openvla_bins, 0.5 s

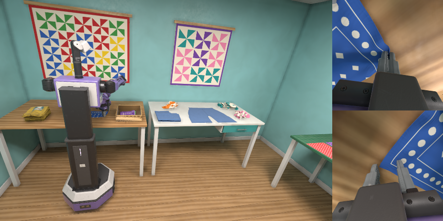R -749 2 2018, -12 93 35, -58 22 -78, 38. L -731 62 1886, -4 93 37, 82 24 -52, 2. Base. Camera 881, 9 -91 -39

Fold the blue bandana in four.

128 128 128 128 128 128 103 129 127 125 170 121 146 0 128 128 128
